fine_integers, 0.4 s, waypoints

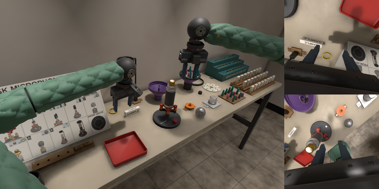R 694 -163 254, 1 0 -100, -25 -97 0, 38. L 740 143 109, 14 5 -99, -32 95 0, 68. Camera 104 273 587, 80 -28 -54, -31 -95 4
69379,-16306,25435,31127,-4008,97,3814,73977,14286,10945,-4818,29571,404,6788

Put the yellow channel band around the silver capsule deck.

67748,-27434,13795,31168,-4000,51,3814,82434,16909,5740,-8932,28028,986,6788
